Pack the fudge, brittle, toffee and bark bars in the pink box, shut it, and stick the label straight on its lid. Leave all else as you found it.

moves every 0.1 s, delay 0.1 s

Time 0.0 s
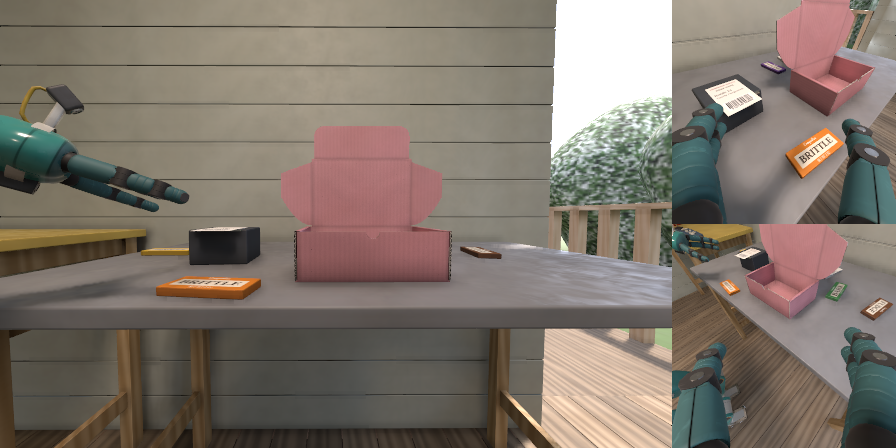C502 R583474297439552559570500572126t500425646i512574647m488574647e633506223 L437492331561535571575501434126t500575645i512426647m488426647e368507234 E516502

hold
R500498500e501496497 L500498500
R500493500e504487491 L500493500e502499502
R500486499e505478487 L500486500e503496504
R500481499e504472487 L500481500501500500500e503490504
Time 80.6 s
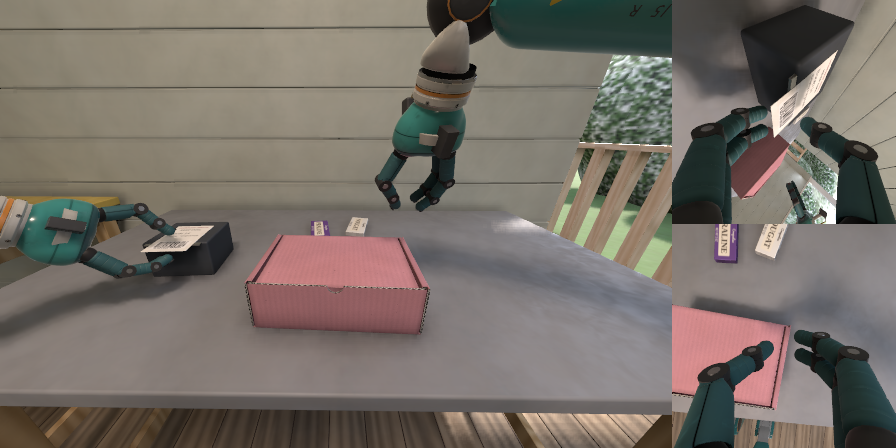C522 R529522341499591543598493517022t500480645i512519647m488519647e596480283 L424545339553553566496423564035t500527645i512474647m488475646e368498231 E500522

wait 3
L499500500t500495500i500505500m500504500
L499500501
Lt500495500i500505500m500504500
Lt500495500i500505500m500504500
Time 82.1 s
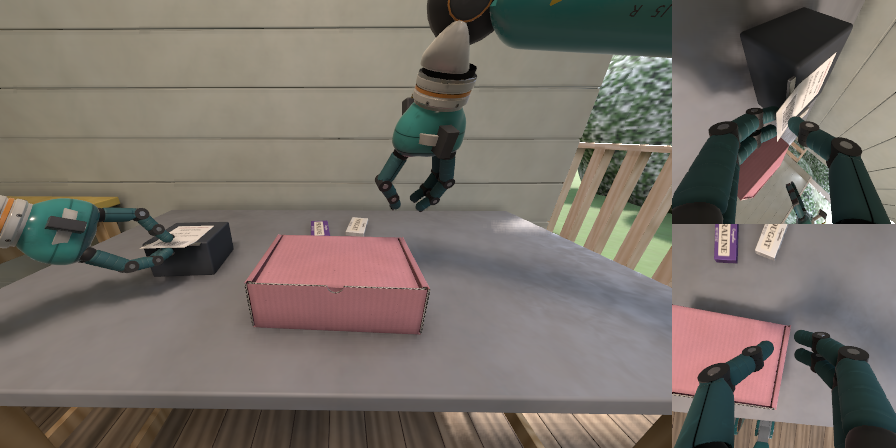C522 R529522341499591542598493517022t500480645i512519647m488519647e596480283 L424545339553553567496423564006t500511645i512490647m488487646e368498232 E500522

Lt500495500i500505499m500504500
L500498500t500498500i500504500m500505500
L500490501t500496498i500503499m500503499
L500479502t500486492i500510495m500510495
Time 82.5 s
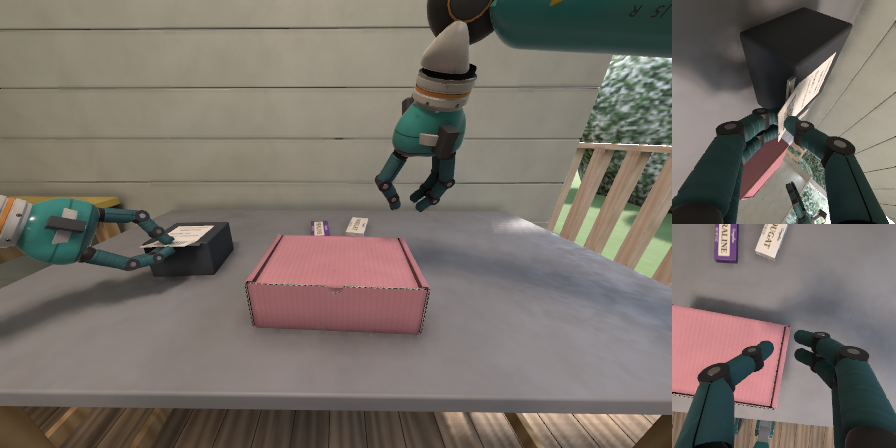C522 R529523341499591542598493517022t500480645i512519647m488519647e596480283 L424544339553553567496423564000t500509646i512495647m488490647e368497232 E500522

L500469503t500477486i500517490m500516491
L500463503t500476485i500519489m500518491
L503459502t500477486i500520489
L510459501
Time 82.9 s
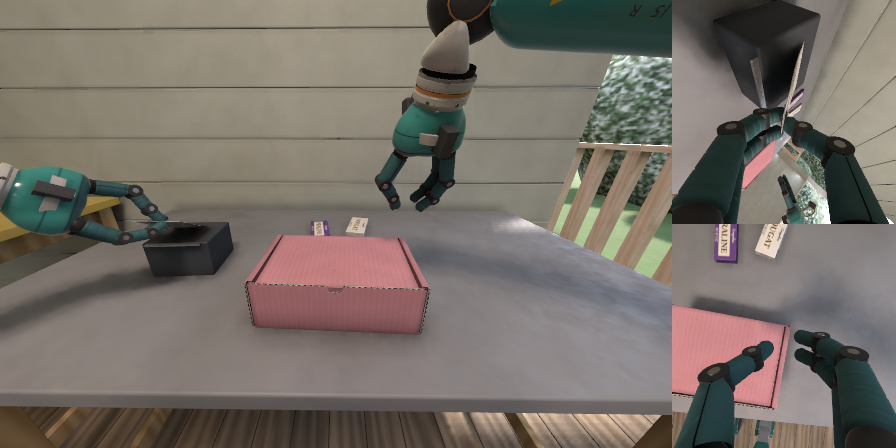C522 R529522341499590543598493517022t500480645i512519647m488519647e596480283 L424530340553553567496423564000t500506644i512495646m488492645e366487233 E500522

L525470497500501500500
L540484492500502500500
L548494488500503500500
L551498487500503500500
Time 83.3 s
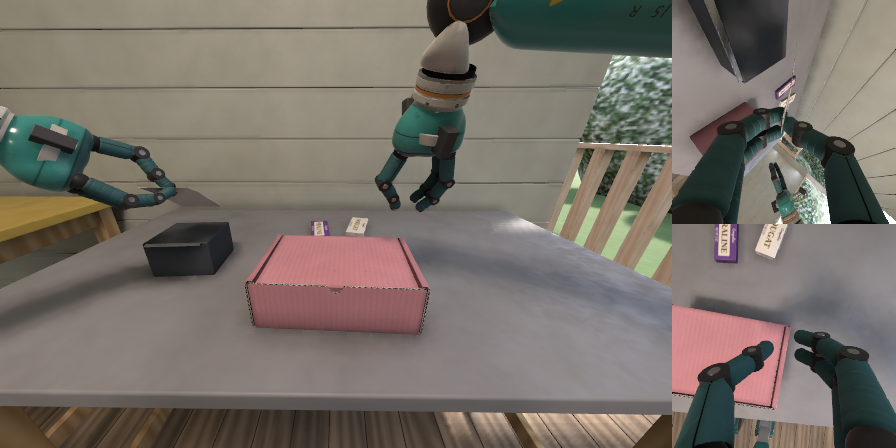C522 R529523341499591542598493517022t500480645i512519647m488519647e596481283 L437519338554553566497423564000t500505644i512495646m488493645e366484237 E500522

L551500487500503500500
L552501487500503499500
L552500487500502499500
L551500487500502500500
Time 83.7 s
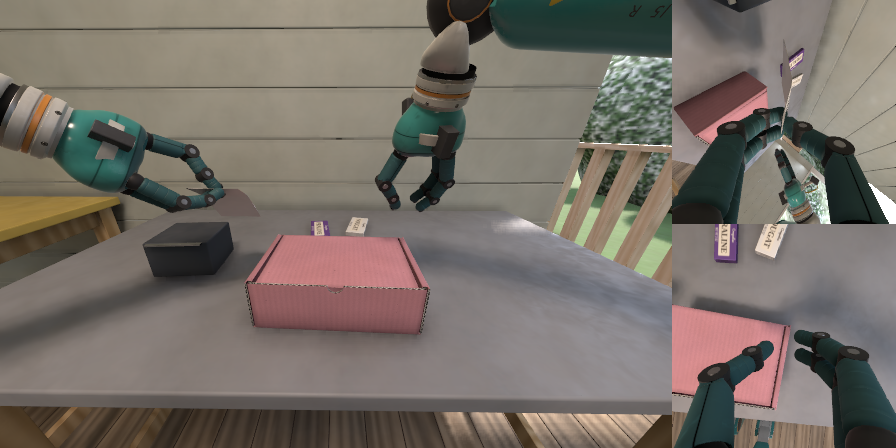C522 R529523341499591542598493517022t500480645i512519647m488519647e596480283 L460519333557553563500423564000t500505644i512495646m488493645e373494246 E500522

L551501488500503500500
L549504489e529523525
L548507491500501500500e532522524
L546509494500501500500
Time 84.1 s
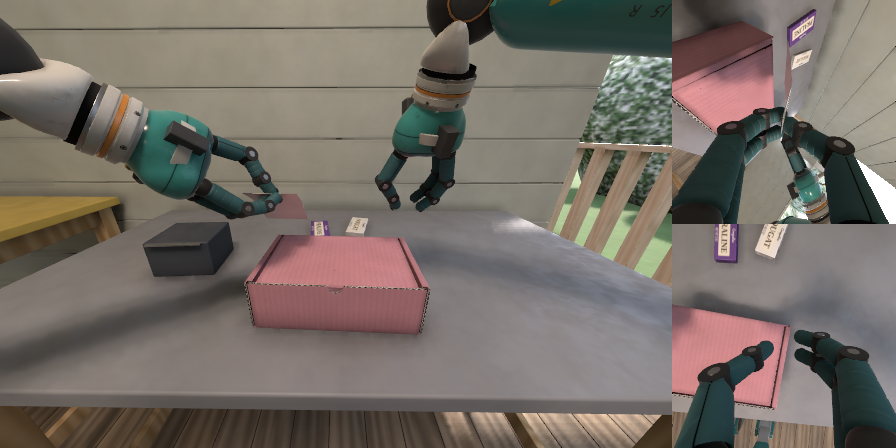C522 R529523341499591542598493517022t500480645i512519647m488519647e596480283 L482519328559553561502423564000t500505644i512495646m488493645e386505257 E500522

L544512496
L540514497
L524508499t500478487i500521488
L507502500
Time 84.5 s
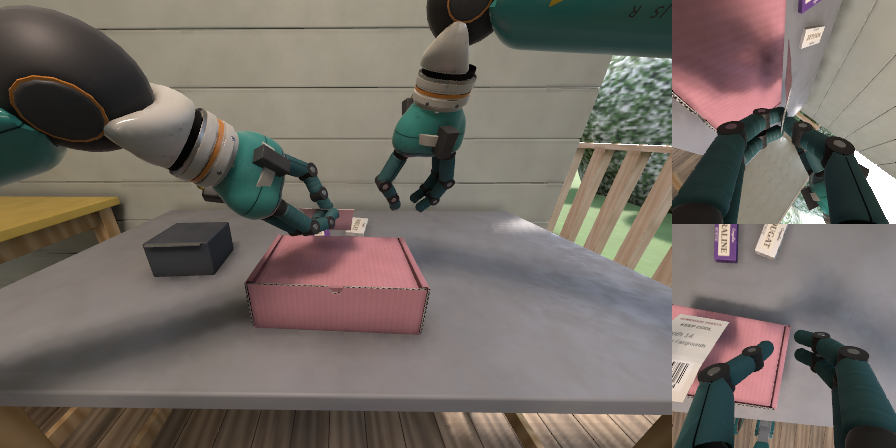C522 R529523341499591542598493517022t500480645i512519647m488519647e596481283 L500525326560553560502424564000t500505644i512495646m488493645e399514263 E500522

hold
hold
L500500500
R500500500
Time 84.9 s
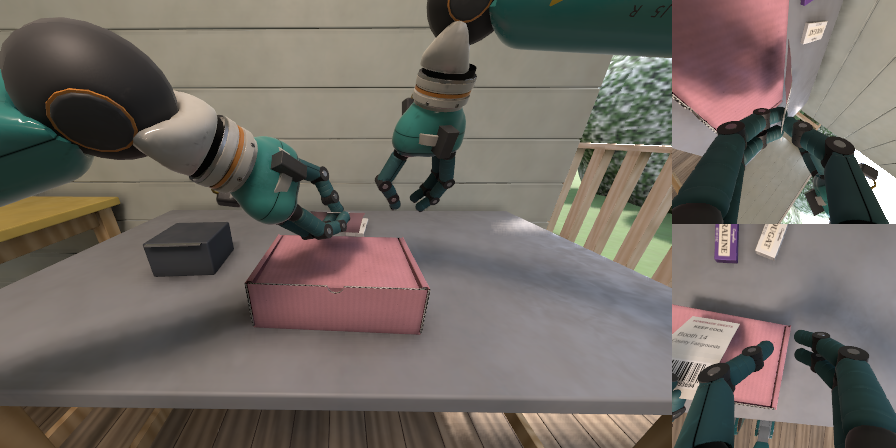C522 R529523341499591543598493517022t500480645i512519647m488519647e596480283 L501525326560553561502423564000t500506644i512496646m488493645e399514263 E500522

R491503502498498499500 L500504500500501500500
R474508506494494498500 L499511500500502500500
R463511509491491498500 L499516498
R459512509490490498500 L499517494500501500500
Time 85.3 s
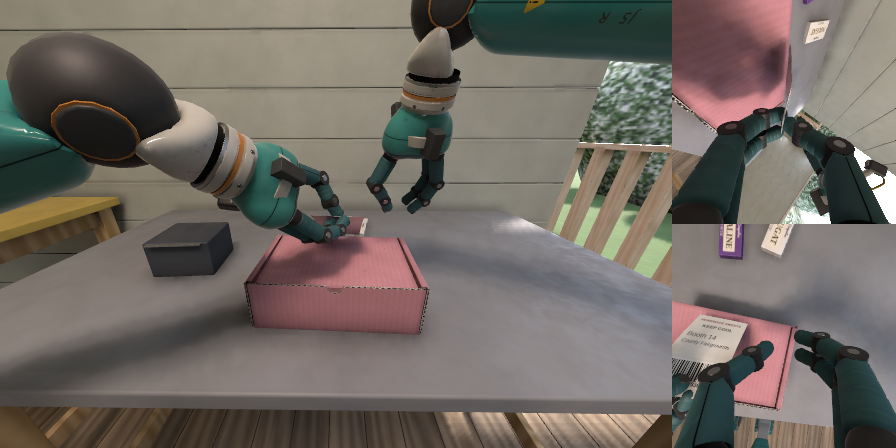C522 R524524342499592539597492521022t500480645i512519647m488519647e590481285 L501527326560553560503424564000t500506644i512496646m488493645e399515262 E500522

R461513508490491498500 L499518491e496508490
R464516506491492498500 L500519490e497509490
R470519503494494499500 L500515493
R479523498 L500506497
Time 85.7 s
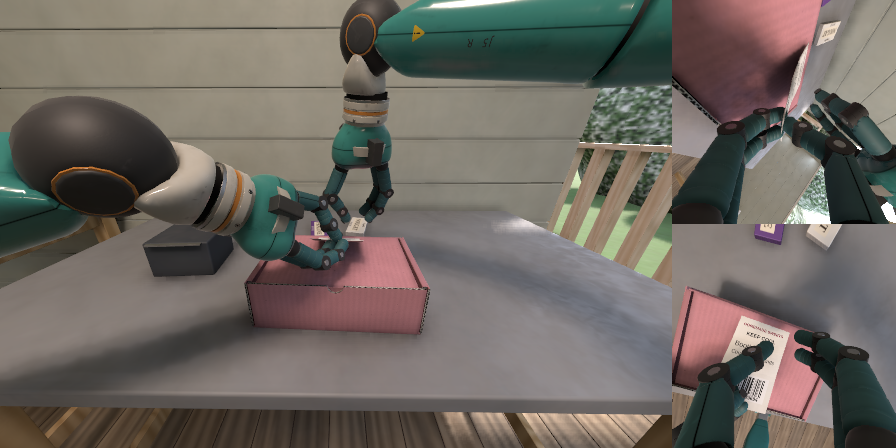C522 R505532345498597522593494537022t500480645i512519647m488519647e567481291 L500536322561553559504424564000t500506644i512496646m488493645e398519257 E500522

R488523496 L500501499
R496520497
R499512500
hold
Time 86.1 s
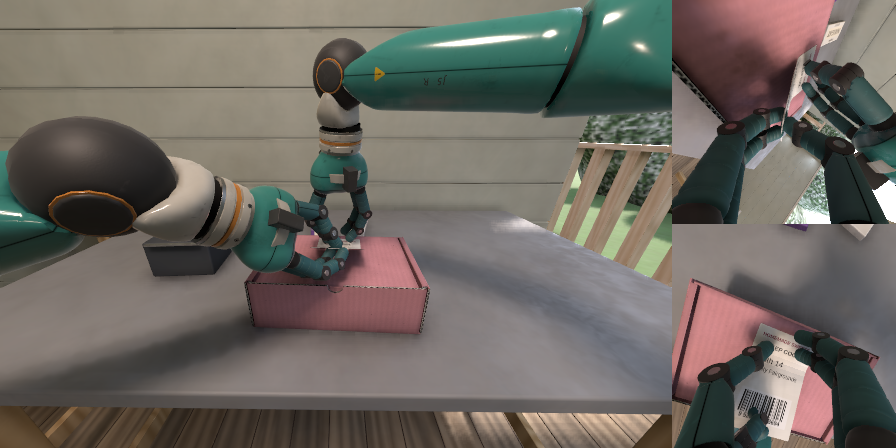C522 R500539344497598522592494538022t500480645i512519647m488519646e565485290 L500536322561553559504423564000t500506644i512496646m488493645e398519257 E500522

R501508500
Rt500499501
hold
Rt500501500i500498499m500499500 Lt500489494i500511494m500508496
